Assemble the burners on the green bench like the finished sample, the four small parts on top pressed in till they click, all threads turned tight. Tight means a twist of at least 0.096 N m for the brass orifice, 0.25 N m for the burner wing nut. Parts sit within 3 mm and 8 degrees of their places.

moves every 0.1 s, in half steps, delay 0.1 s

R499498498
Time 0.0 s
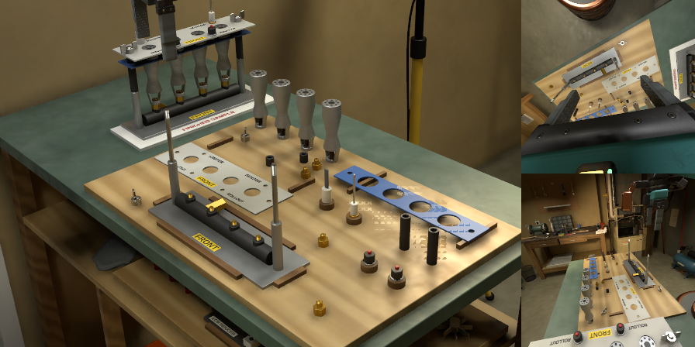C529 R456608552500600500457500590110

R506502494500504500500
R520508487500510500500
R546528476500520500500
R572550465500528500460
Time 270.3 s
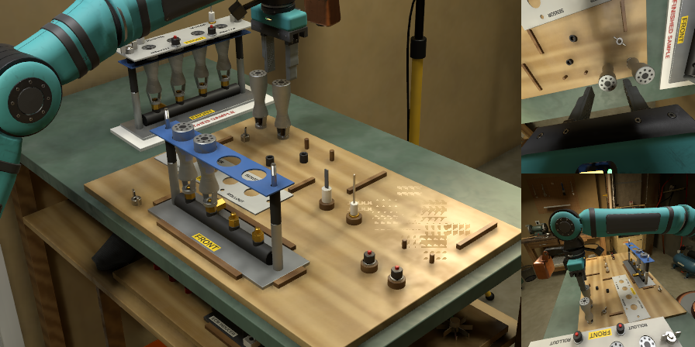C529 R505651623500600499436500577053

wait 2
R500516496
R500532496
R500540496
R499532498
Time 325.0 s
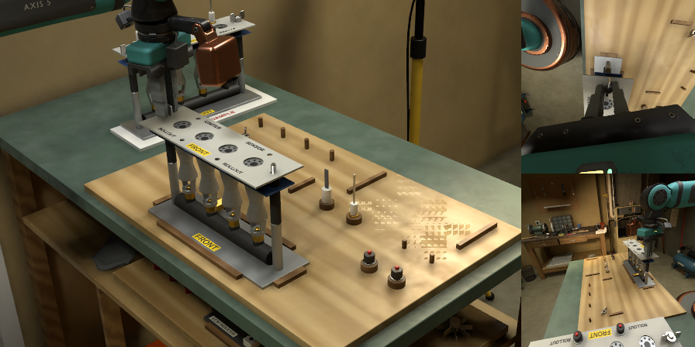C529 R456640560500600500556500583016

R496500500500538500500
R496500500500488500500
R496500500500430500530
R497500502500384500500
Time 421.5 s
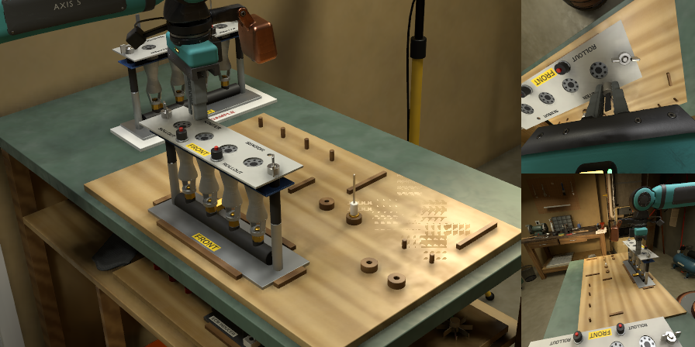C529 R469640557500600500459500591015

hold
hold
R499494498500500500515
hold
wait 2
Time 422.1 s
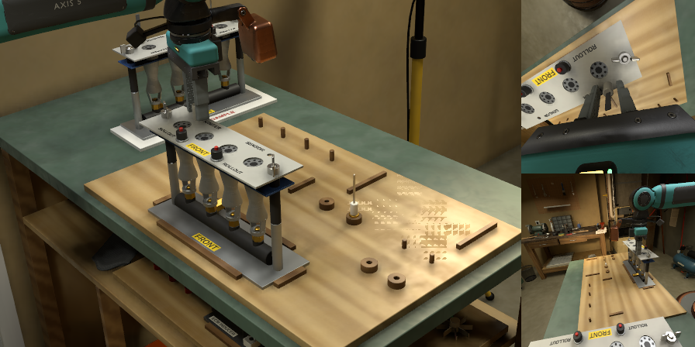C529 R469639557500600500459500591030

R497494499
R497474499
R497450499
R502426499
R511416495
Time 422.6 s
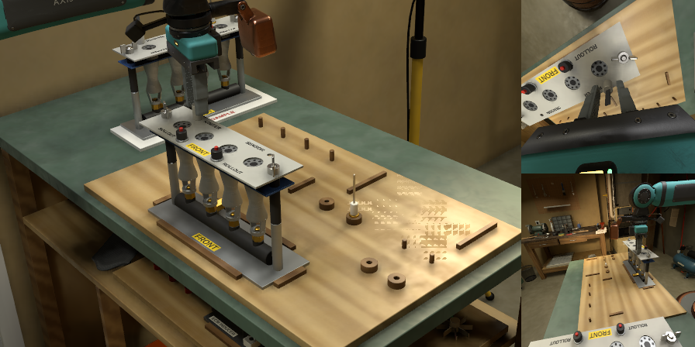C529 R469636557500600500459500591030

R538432489
R567460480
R600500472
R620530466
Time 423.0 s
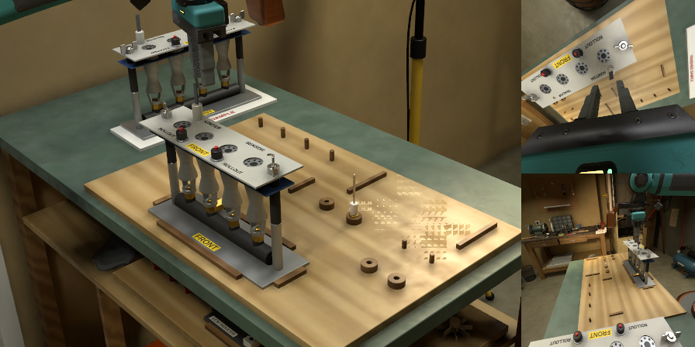C529 R474624555501600500459500591030

R628552464
R626562465
R623570467
R620574466
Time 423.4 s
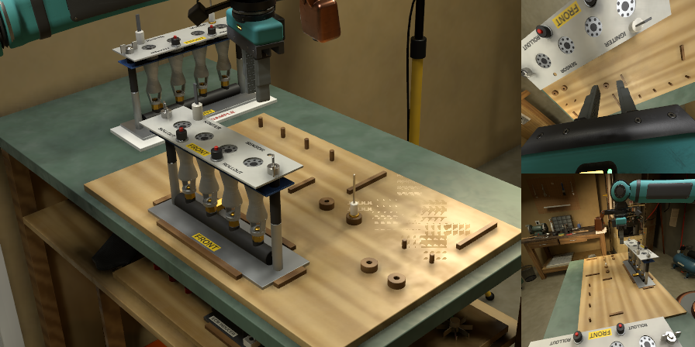C529 R497632550500600500459500591030

R617582468
R612584469
R601584473
R584580477
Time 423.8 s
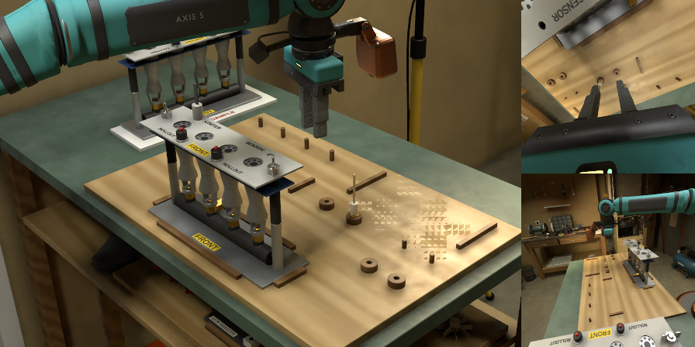C529 R518646544500600500459500591030

R558568483
R534550491
R514528496
hold
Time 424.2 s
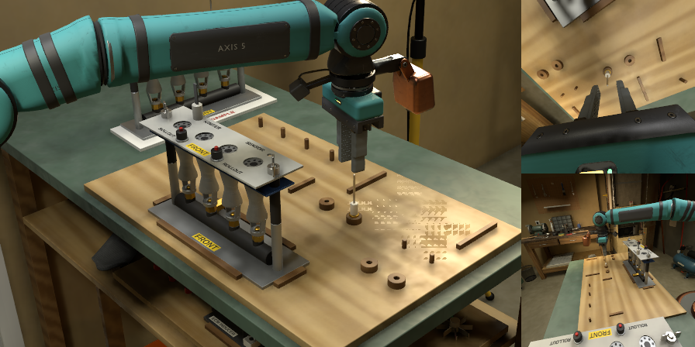C529 R530659541500600500459500591030

hold
hold
R498518501
R498540501
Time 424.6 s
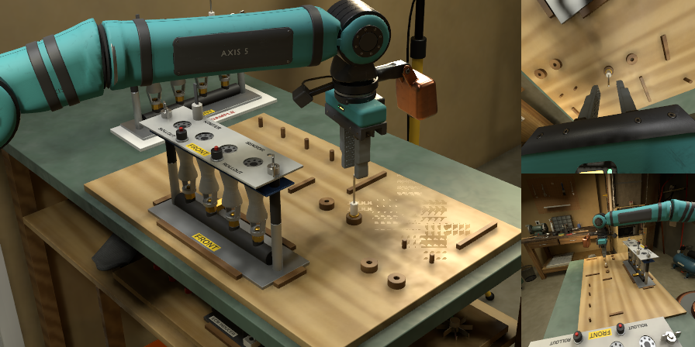C529 R531661541500600500459500591030

R498562501
R498568501
R496566500
R497560499
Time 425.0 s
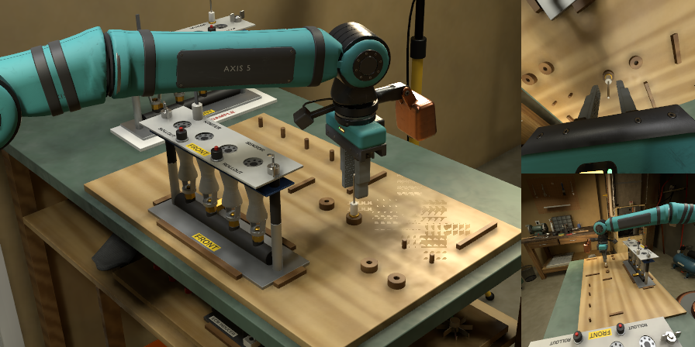C529 R531672541500600500459500591030

R497546499
R498532501
R497516499
hold
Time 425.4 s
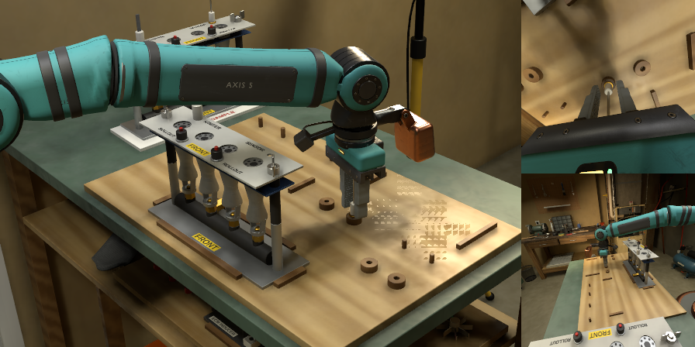C529 R531680541500600500459500591030

hold
R498498501500500500470
R498498501
hold
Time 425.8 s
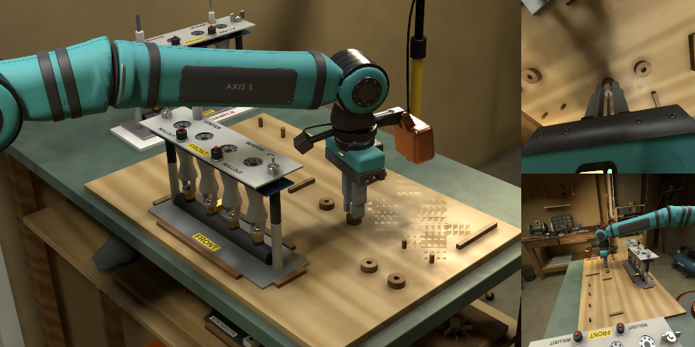C529 R531681541500600500459500591012

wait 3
R497476499
R494450499
R482412490
R465388481
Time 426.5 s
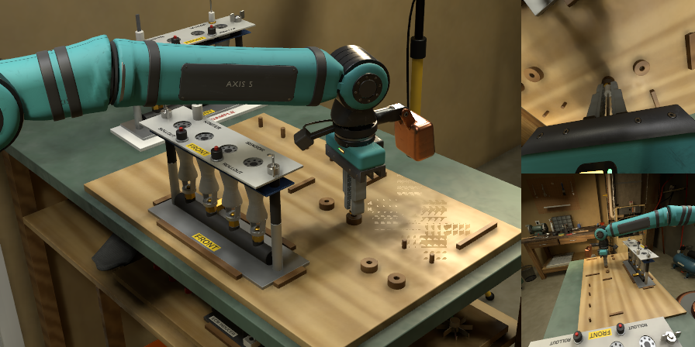C529 R531678541500600500459500591011

R447374471
R433374464
R422380456
R414388452
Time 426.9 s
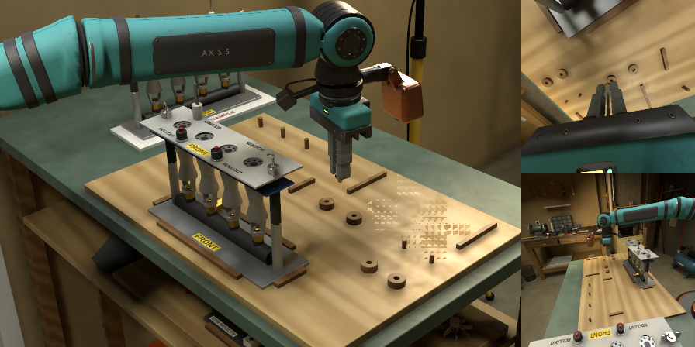C529 R524657537501600500459500591011

R406396450
R405408448
R411430451
R424456457
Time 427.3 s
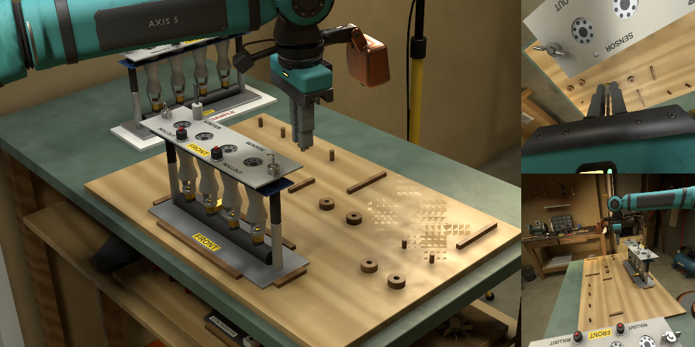C529 R508639528501600500459500591011

R448490473
R469512484
R487518494
R494510499
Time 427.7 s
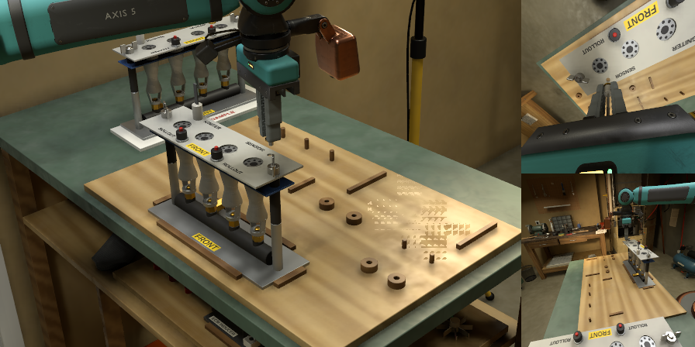C529 R498635522500600500459500591011

R497502499
hold
R497498499
hold
hold
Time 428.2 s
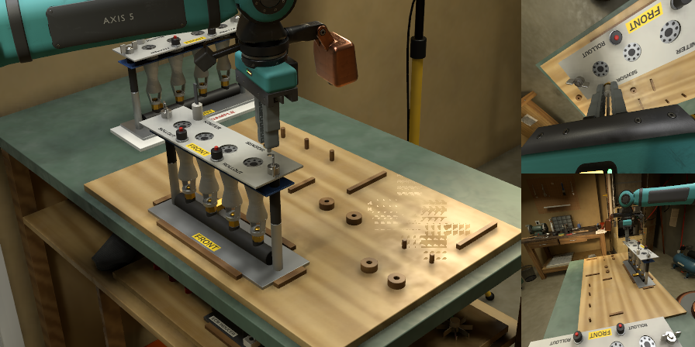C529 R497637521500600500459500591011

R498498501
R498502504
R498506504
R498508504
R498510501
R498510501
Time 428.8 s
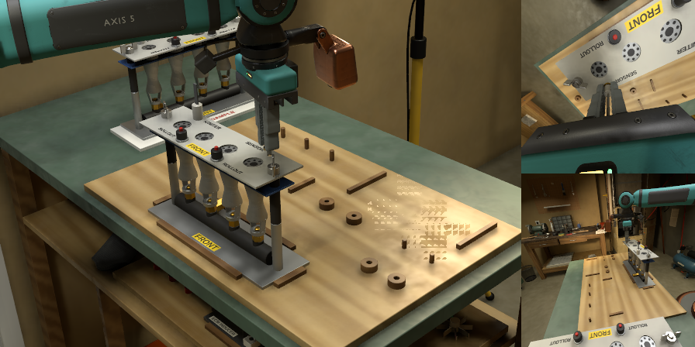C529 R497638522500600500459500591011

R497508499
hold
hold
hold
